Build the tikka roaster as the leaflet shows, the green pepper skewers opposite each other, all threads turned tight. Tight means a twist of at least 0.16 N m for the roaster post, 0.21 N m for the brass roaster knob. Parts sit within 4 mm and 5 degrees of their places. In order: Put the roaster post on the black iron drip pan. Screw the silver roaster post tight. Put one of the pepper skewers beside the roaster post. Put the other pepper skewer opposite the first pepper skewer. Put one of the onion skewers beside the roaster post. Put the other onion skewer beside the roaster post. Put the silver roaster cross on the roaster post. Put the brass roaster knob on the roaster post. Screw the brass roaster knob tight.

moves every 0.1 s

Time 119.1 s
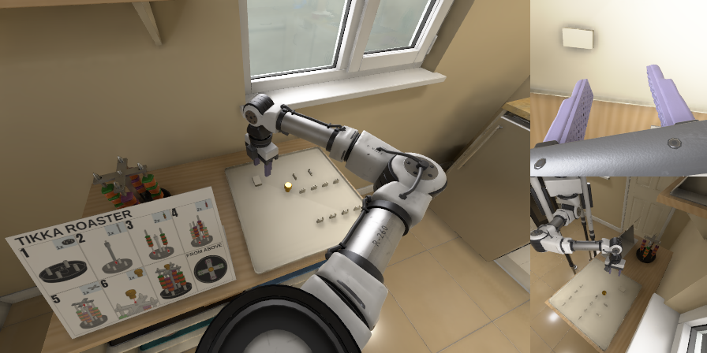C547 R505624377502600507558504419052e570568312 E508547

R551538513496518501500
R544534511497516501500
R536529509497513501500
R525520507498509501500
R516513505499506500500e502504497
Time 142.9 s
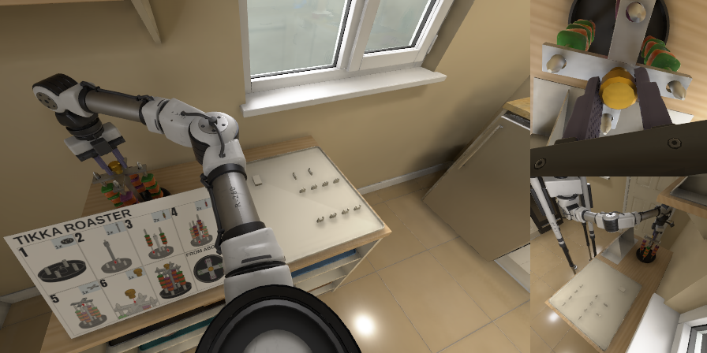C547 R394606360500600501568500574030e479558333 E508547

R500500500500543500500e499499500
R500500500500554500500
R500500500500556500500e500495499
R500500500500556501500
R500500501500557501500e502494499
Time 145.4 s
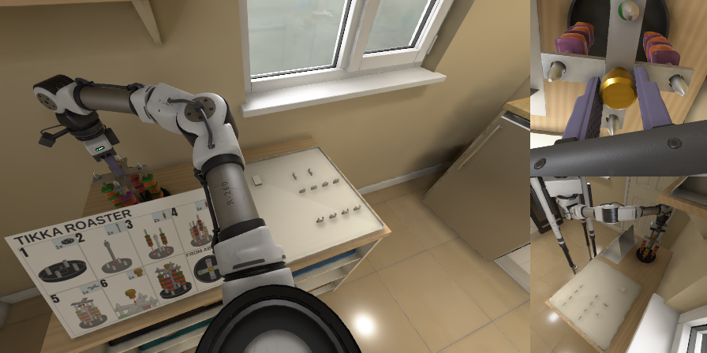C547 R394606361501600500442500581030e479548331 E508547

R500500500501534501500
R500500500501514501500
hold
hold
R500500500501499500514
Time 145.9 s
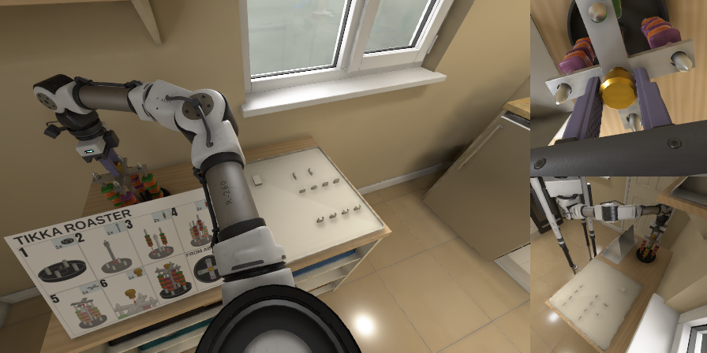C547 R394606361500600500469500595030e479546330 E508547

hold
hold
hold
hold
hold
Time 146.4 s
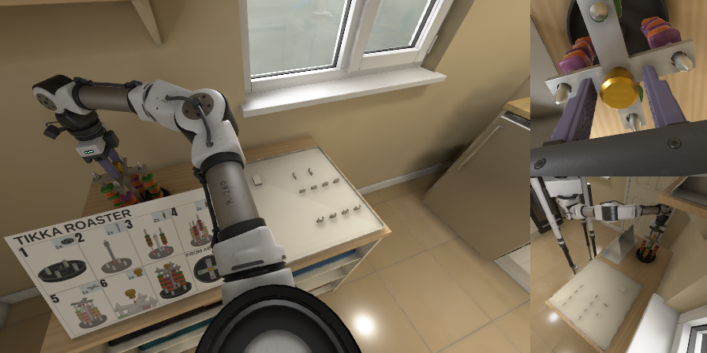C547 R394606360500600501468499595044e479546330 E508547

R500500500500497501500
R500500500500478500500
R500500500500457500500
R499500500500446499500e501506501
R500500500500444499500
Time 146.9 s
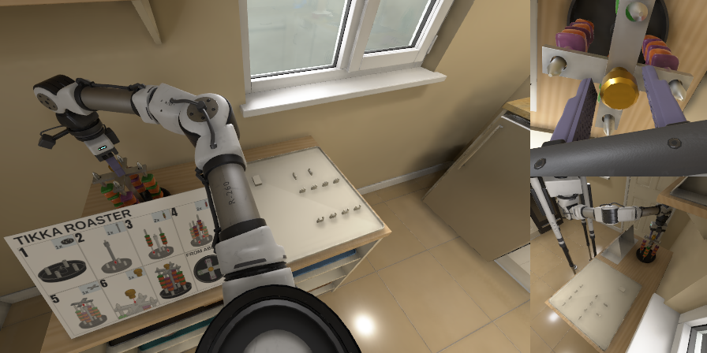C547 R394606360500600501420500561044e479549331 E508547

R500500500501444500500e501504502
R500501500500444500500
R500500501500443499500e500506501
R500500500500443499500
R500500500501444500500e501505502
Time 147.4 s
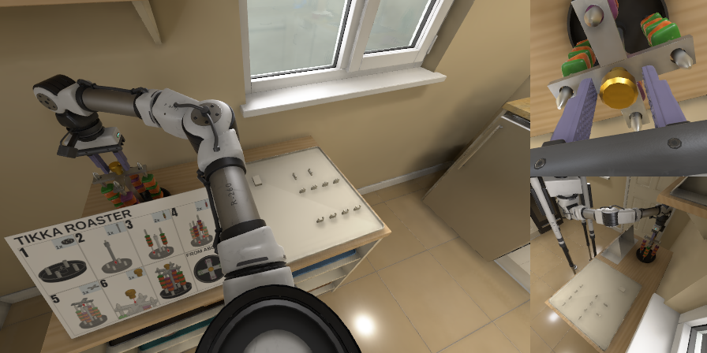C547 R394606361500600501406500465044e479552332 E508547

R501501500500444500500
R500500500500443499500e499503500
R500500500501443499500
R499499500501443500500
R500500500500444500500e500504501
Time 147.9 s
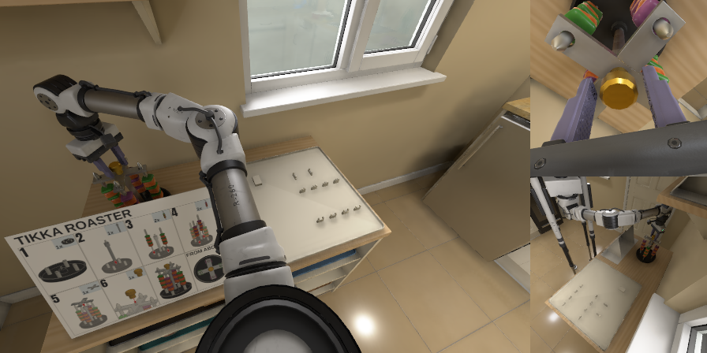C547 R394606361500600501480501402044e480555333 E508547

R500501500500444499500
R500500500501444499500e500501500
R500500500500443500500
R500500500500443500500
R500501500500444499500e500504500
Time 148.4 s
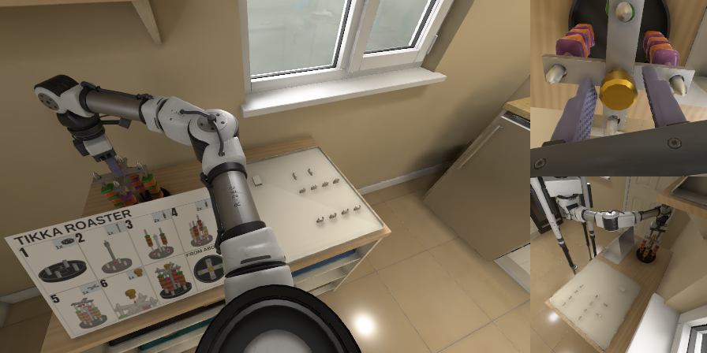C547 R394606360500600500572501430044e479557333 E508547

R500500500501444499500
R500499500501443500500e502500500
R500500500500443500500
R500500501500444500500
R500500500500444500500e499504501
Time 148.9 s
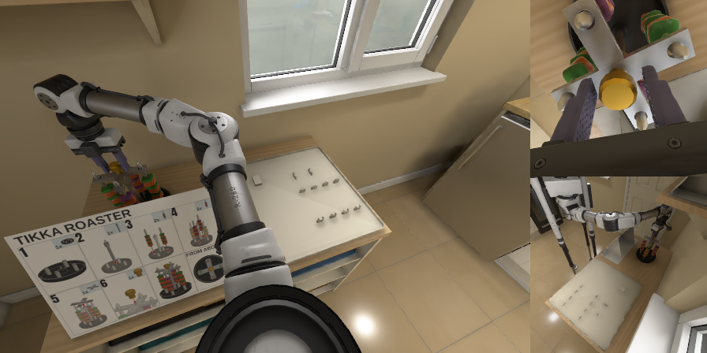C547 R394606361500600500597500523044e479559333 E508547

R500500500501443500500
R501500500501447500500e500500501
R500501500500466499500
R500500500500487500500
R500500500500498500500
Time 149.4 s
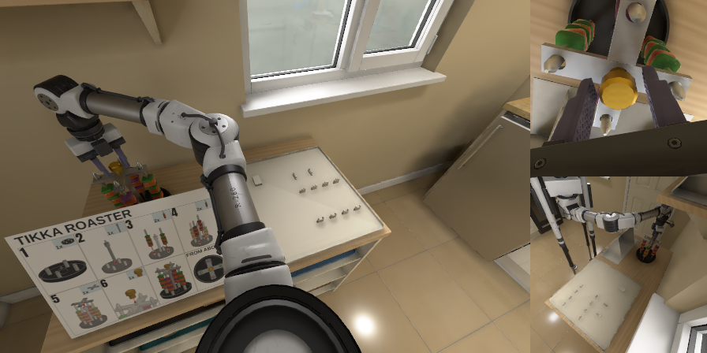C547 R394606361500600501567500575044e479559333 E508547

R501500500500500500460
R500500500500500500460
R500500500500500500460
hold
R500500500500500500462
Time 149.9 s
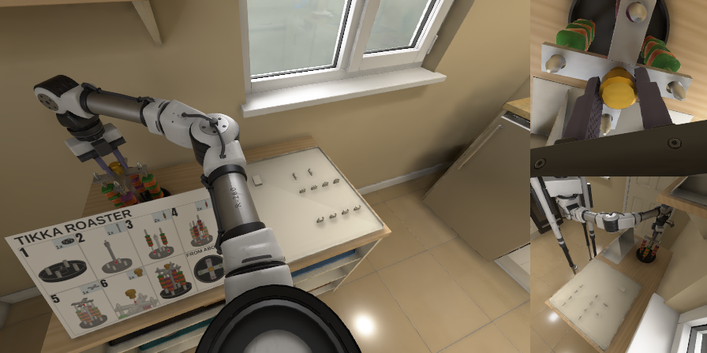C547 R394606360500600501566500575030e479559333 E508547

hold
R500500500500504500500
R500500500500523500500
R500500501500543500500e501497499
R500500501500554500500
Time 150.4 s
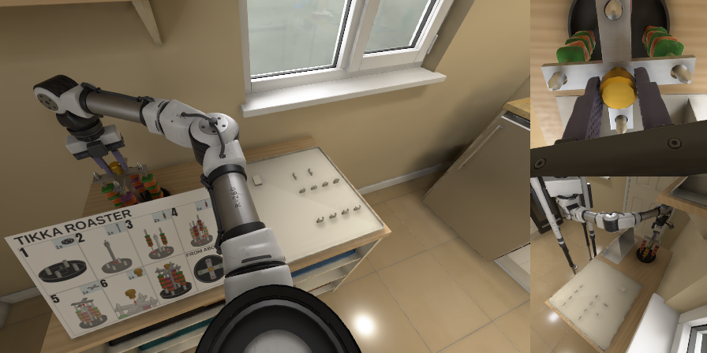C547 R394606360500600501590500543030e479559333 E508547

R500500501500556500500e500496499
R501500501500557501500
R501500501500557501500e502495500
R501500501500557501500
R501500501500556501500e501495500
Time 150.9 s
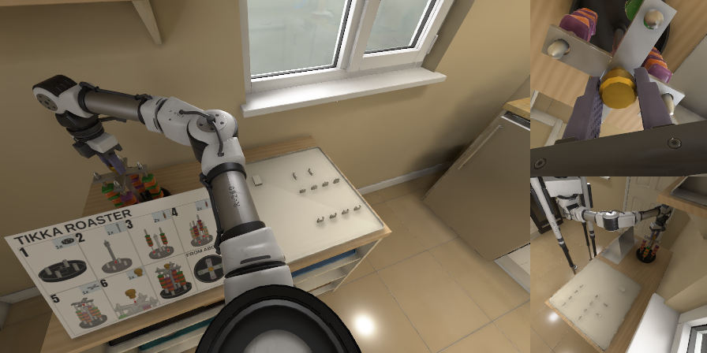C547 R394606360501600501585500447030e479557333 E508547

R501500501500557501500
R501500501500557501500e502496500
R501500501500557501500
R501500500500556501500e502496500
R501500500500557501500
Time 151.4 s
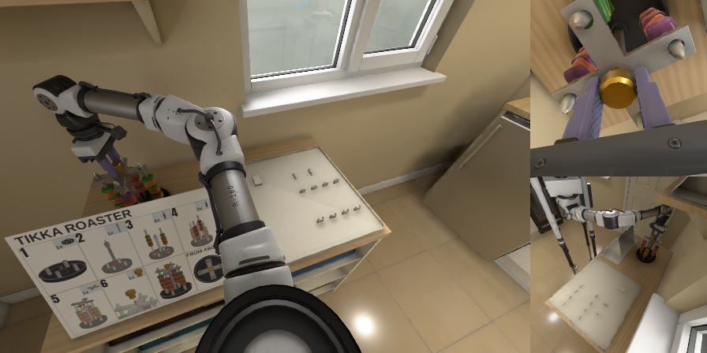C547 R394607360500600501510501401030e479556333 E508547

R501500500500557501500e502493499
R501500500500557501500
R501500500500556501500
R501500500500556501500e502495500
R501500500500557501500
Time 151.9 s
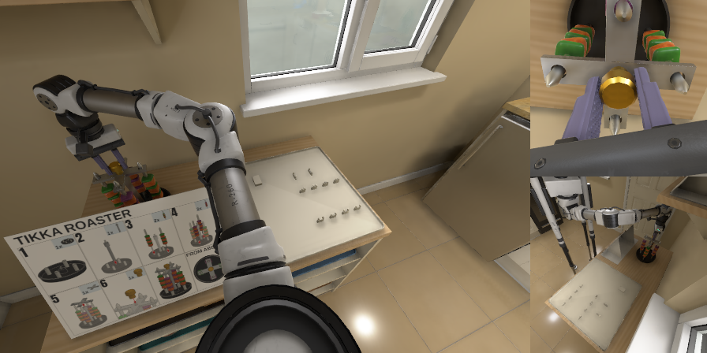C547 R394607361500600501416501446030e479553332 E508547

R501500500500557501500e500492499
R501500499500556501500
R501500499500556501500e500493499
R500500499499557501500
R500500499500557501500e501492498
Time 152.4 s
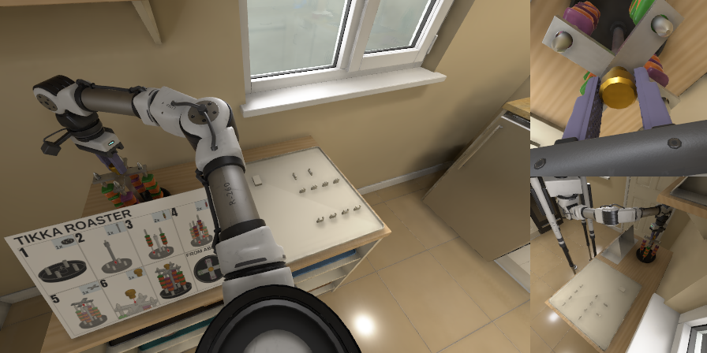C547 R394607361501600501406500534030e479551331 E508547

R500500499500557501500
R500500500500556501500e502491497
R500500500500553501500
R500500500500534501500
R500500500500514501500
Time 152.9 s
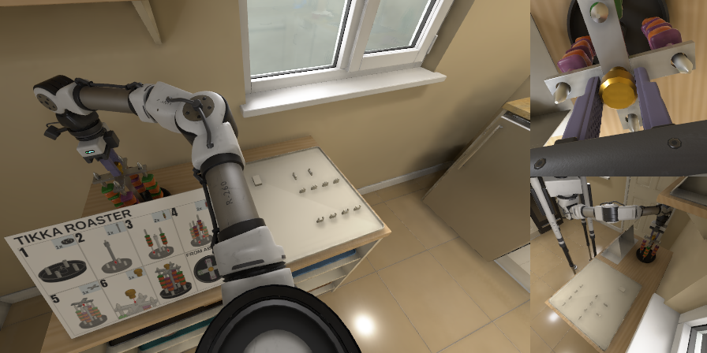C547 R394607361501600500468500595030e478547330 E508547

hold
hold
R500500500501500501514
hold
hold
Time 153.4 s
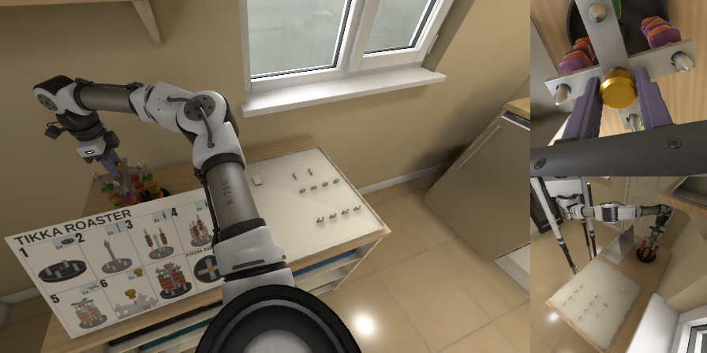C547 R394607361500600501469499595038e479547330 E508547

hold
hold
hold
R500500500500496500500
R500500500500477500500
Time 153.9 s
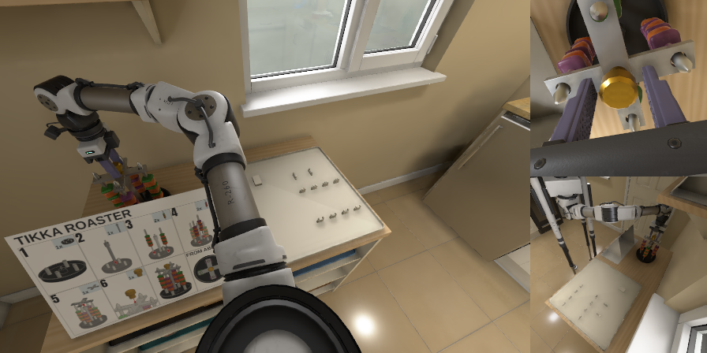C547 R394607361500600501464499593044e479547330 E508547

R500500500500457500500e499504502
R500500500500446499500
R500500500500444499500e499505501
R499500500500443500500
R500500500500443500500e501506502
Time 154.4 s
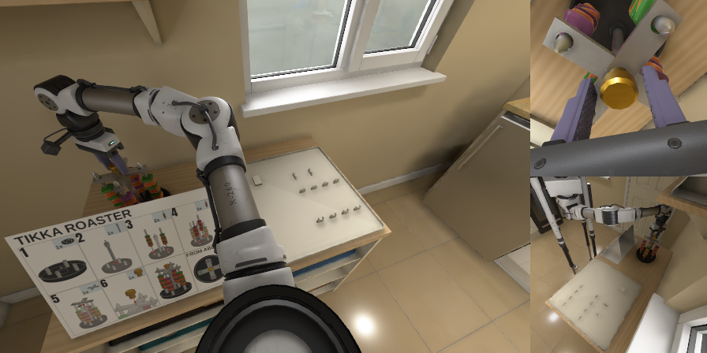C547 R394607361500600501406500534044e479550331 E508547

R501500500501444500500
R500500500501444500500e500505502
R500500500500444499500
R499500500500443499500e498504500
R500500500501443499500
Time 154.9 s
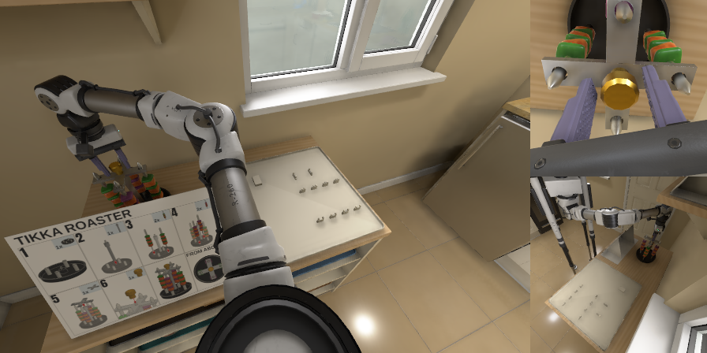C547 R394607361500600501428500431044e480553332 E508547

R500500500501443500500e500503501
R500500500500444500500
R500501500500444499500e500503500
R500501500500444499500
R500500500501443499500
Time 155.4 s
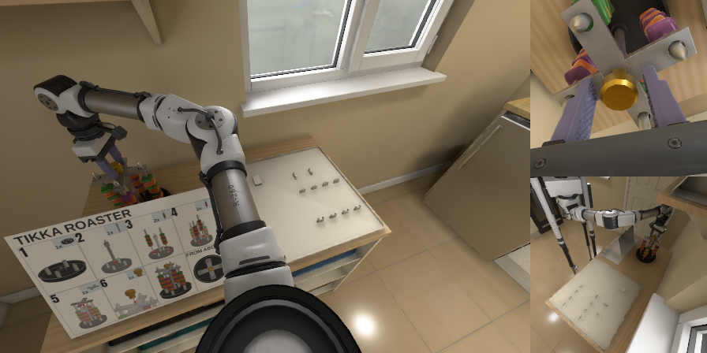C547 R394606361500600501519501402044e479555333 E508547

R500500500500443500500e501504501
R500500500500444500500
R500500500500444500500e501501500
R500500500501443500500
R500499500501443499500
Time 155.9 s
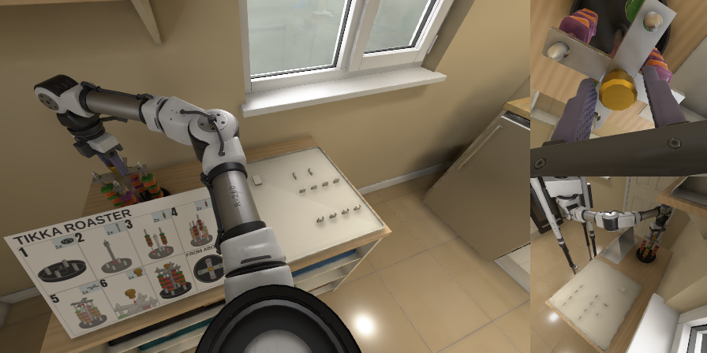C547 R394606361500600501593501464044e480557333 E508547

R500500500501444499500e498504501
R500500500500444500500
R501500500500444500500e501501501
R501501500500443500500
R500500500501447500500e501499500
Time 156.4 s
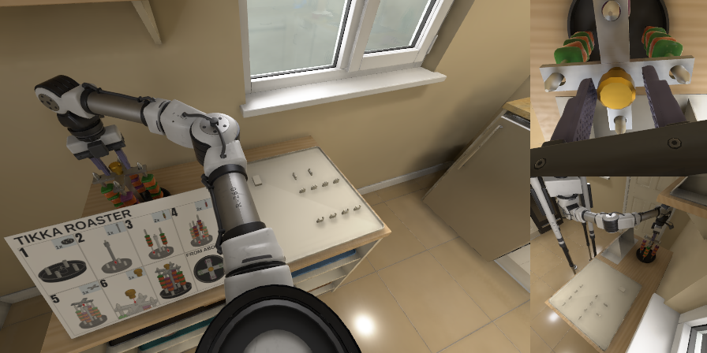C547 R394607361500600501580500559044e480559333 E508547

R500500500500466500500
R500499500500486500500
hold
R499501500500500500460
R500501500500501500460
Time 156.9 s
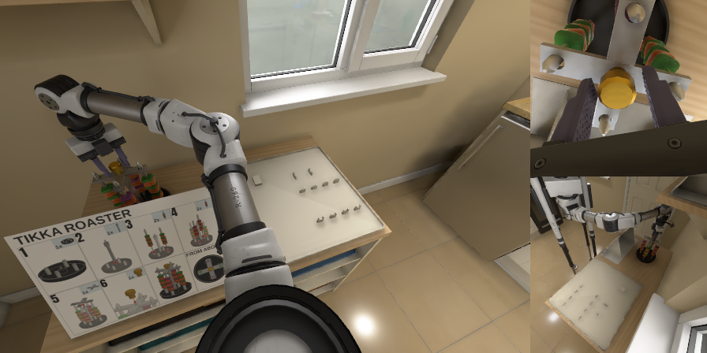C547 R394606361500600501566500575044e480559333 E508547

R500500500500501500460
hold
R500500501500500500469
hold
R500500501501504500500
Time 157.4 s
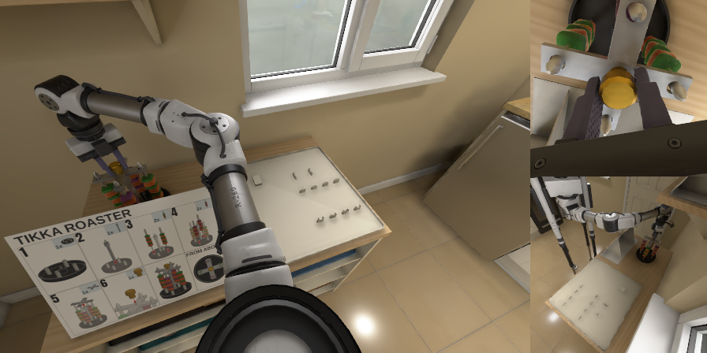C547 R394606360500600500567500574030e479559333 E508547

R500500501500523500500
R501500501500544500500
R501500501500555500500e499496500
R501500501500558500500
R501500501500558500500e500495499
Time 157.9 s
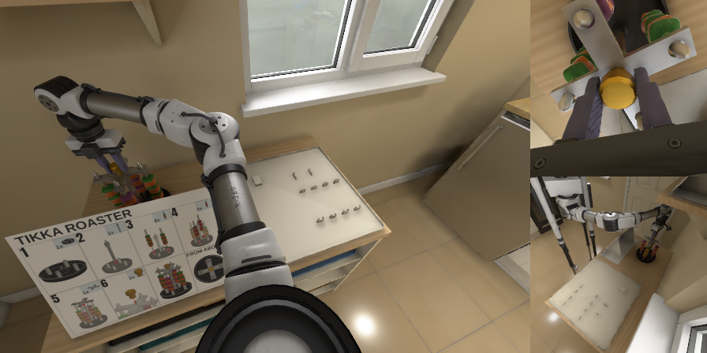C547 R394607360500600501599500513030e480559333 E508547

R501500501500558500500
R501500501500558501500e501496500
R501500501500559501500
R501500501500559501500e501496500
R501500501500559501500
